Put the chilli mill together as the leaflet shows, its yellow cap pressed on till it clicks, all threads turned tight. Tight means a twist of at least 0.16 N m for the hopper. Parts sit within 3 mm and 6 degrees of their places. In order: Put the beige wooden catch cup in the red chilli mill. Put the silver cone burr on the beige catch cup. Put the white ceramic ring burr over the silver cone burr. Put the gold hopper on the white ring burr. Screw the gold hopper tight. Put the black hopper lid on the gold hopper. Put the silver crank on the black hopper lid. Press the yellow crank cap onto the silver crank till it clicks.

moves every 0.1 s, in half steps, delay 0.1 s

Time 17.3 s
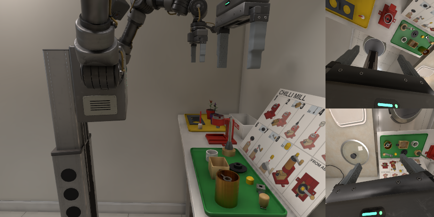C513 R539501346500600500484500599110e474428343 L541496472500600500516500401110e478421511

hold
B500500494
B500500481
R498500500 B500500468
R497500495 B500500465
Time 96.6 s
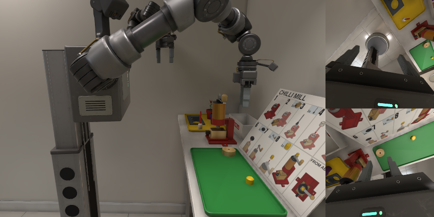C513 R578539425500600500479500402044e531455386 L504496525500600500558500419110e464427577

R479578402500512500500
R479578402500512500500e499556403
R481576403500512500500e494558406
R481576403500510500500
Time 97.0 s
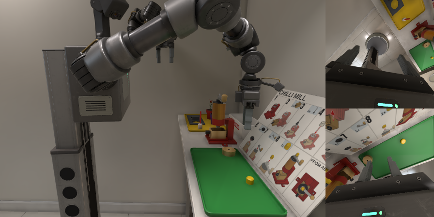C513 R574554407500600500472500404044e531464367 L504496525500600500558500419110e464427577

R481578403500510500500e484558416
R481572411500508500500e484564424
R483560426500508500500
R488546448
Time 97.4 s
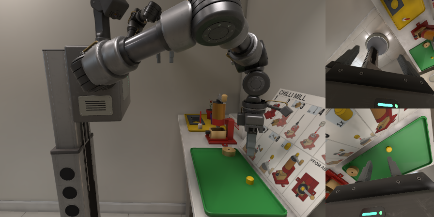C513 R570569389500600500465500406044e528475350 L504496525500600500558500419110e464427577

R495532472
R498518489
R500508498
hold
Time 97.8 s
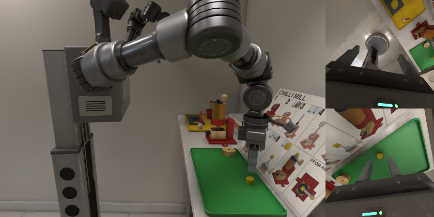C513 R569576381500600501463501407044e526481345 L504496524500600500558500419110e463427577

hold
hold
R500512502
R500528502
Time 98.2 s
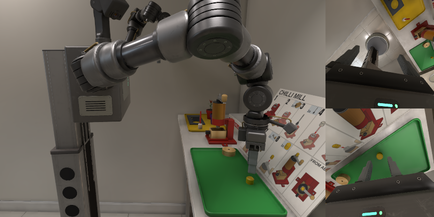C513 R569576381500600500463500407044e526481345 L504496524500600500558500419110e463427577

R500546502
R500552500
R500542500
R500528500
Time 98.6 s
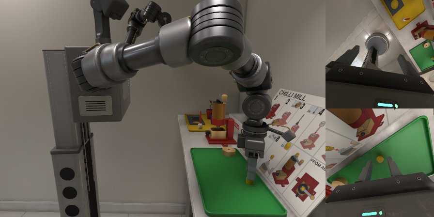C513 R569583381500600500463500407044e528485345 L504496525500600500558500419110e463427577

R500512502
hold
hold
hold
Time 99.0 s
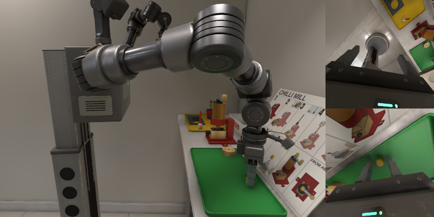C513 R569587382500600500463500407044e529488346 L504496525500600500558500419110e463427577

hold
R500500500500502500465
hold
hold
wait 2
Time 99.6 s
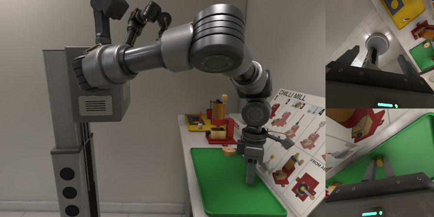C513 R569587382500600500463500407021e529488346 L504496525500600500558500419110e463427577

hold
R500490502500498500500
R501474504
R504452524500496500500
R508434551500492500500
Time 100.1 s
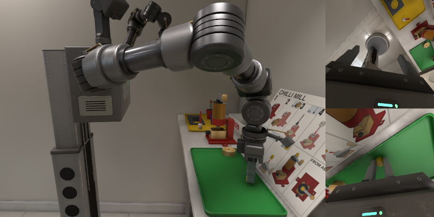C513 R569585382500600500463500407021e528487346 L504496524500600500558500419110e463427577

R512422577498488500500e519446558
R516414593498484500500
R517414597500484502500
R515418598501484502500
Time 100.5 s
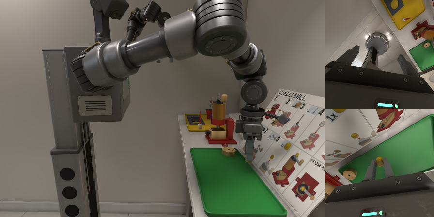C513 R571573392501600500468500405021e531477354 L504496524500600500558500419110e464427577

R515418598500482500500
R515418596500482500500
R517418597500482500500
R517418599500482500500
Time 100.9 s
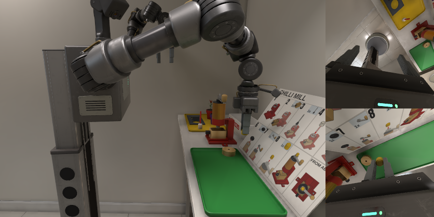C513 R574558410500600500480500402021e534468370 L504496524500600500558500419110e464427577

R516420601500482500500e491448603
R513422600500482500500e481440611
R508424603500482500500e474444613
R499428605500482498500
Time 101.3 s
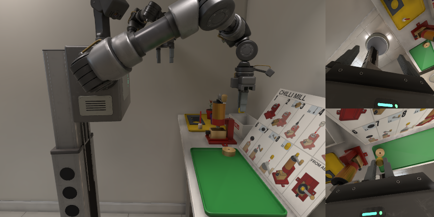C513 R578540431500600500493500400021e533458389 L504496525500600500558500419110e464427577

R483440609500482498500
R467454611500482500500
R451474605500484500500
R443488597502486500500
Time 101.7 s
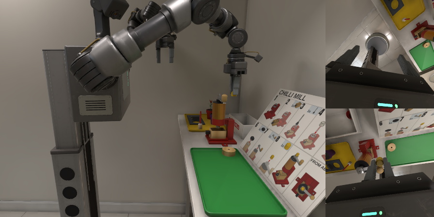C513 R575529452500600500505500400021e528452409 L504496525500600500558500419110e464427577

R446496577502490500500
R460500552
R476500529500496500500
hold
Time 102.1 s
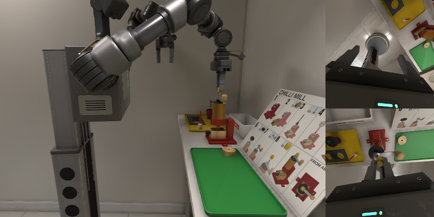C513 R566527467500600500512500401021e525451418 L504496525500600500558500419110e464427577

hold
R500500500
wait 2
R512506501
R522514501
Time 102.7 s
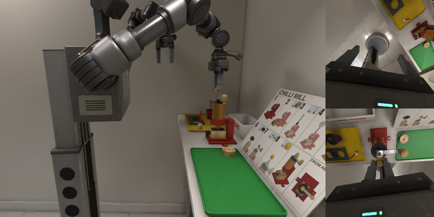C513 R565527469500600500513500401021e525451419 L504496525500600500558500419110e464427577

R520524503
R510530502502500500500
R502530500
R499528498
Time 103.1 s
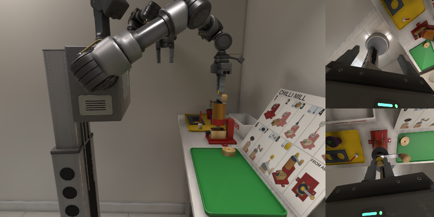C513 R568530470500600500513500401021e526454421 L504496525500600500558500419110e464427577

R500524498
R500528500
R502530500
hold
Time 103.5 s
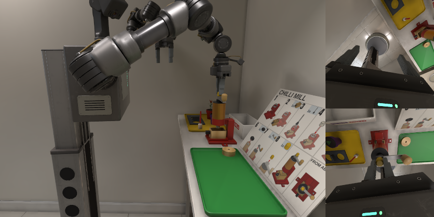C513 R567533469501600501513501401021e528455419 L503496524500600500558500419110e464427577

R504518499
R502508499
R500498498
R500490500
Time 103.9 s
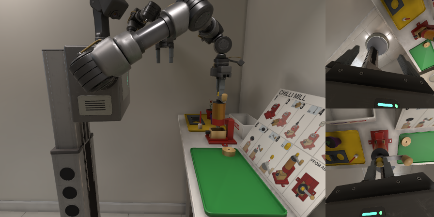C513 R567533469501600501513501401021e528455420 L504496525500600500558500419110e464427577

R500486500
R500484500
hold
hold
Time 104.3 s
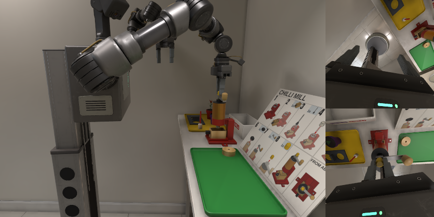C513 R568532469500600501513501401021e527455420 L504496525500600500558500419110e464427577

hold
hold
R500502500
R500506498
R500512498500502500500
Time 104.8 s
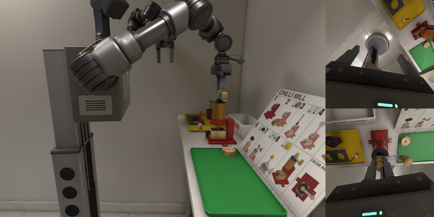C513 R568532469500600501513501401021e527454420 L504496525500600500558500419110e464427577

R500510498
R500506498
hold
hold
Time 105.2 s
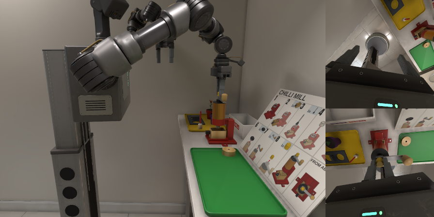C513 R568533469500600501512501401021e528455419 L504496525500600500558500419110e464427577

R500502500498500500519
hold
hold
hold
hold
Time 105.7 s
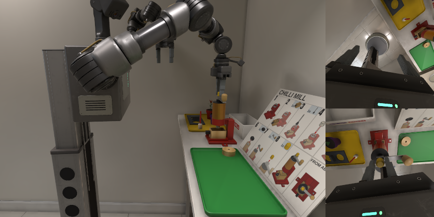C513 R568534469500600500512500401029e528455420 L504496525500600500558500419110e464427577

hold
R498496500
R500482500
R497466495
R486446472e476454471
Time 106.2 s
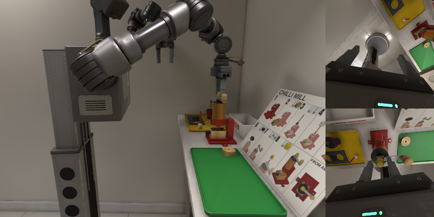C513 R568533469500600500512500401040e527455420 L504496525500600500558500419110e464427577

R471436443e470434437
R457434415e470430406
R450440403
R450450403
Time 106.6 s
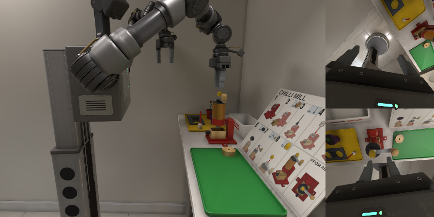C513 R564524463500600500512500401040e522445411 L504496525500600500558500419110e464427577

R457458413
R468470439500500502500e471470433
R479480460e470472462
R488490481e479480485
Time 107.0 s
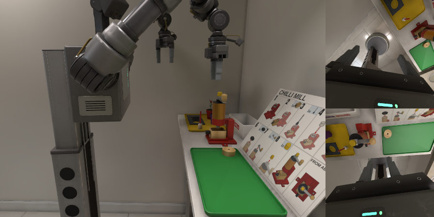C513 R555514444501600501512501401040e517437392 L504496524500600500558500419110e464427577

hold
hold
hold
hold
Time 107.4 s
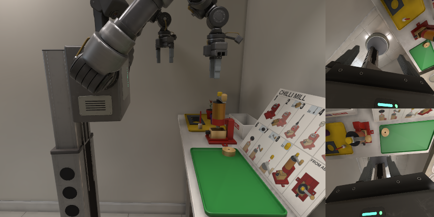C513 R553512442500600500512500401040e515434390 L504496525500600500558500419110e464427577

hold
hold
hold
hold
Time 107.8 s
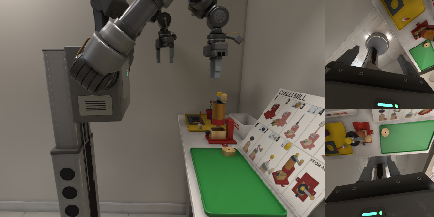C513 R553512442500600500512500401040e515435390 L504496525500600500558500419110e464427577

hold
hold
hold
hold
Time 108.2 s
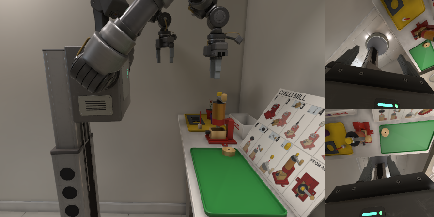C513 R553512442500600500512500401040e515435390 L504496525500600500558500419110e464427577

hold
hold
hold
hold
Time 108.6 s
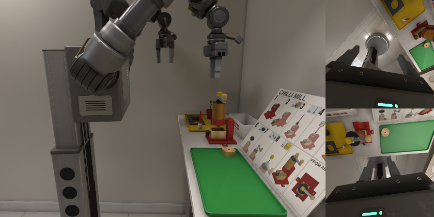C513 R553512442500600500512500401040e515435390 L504496525500600500558500419110e464427577

done
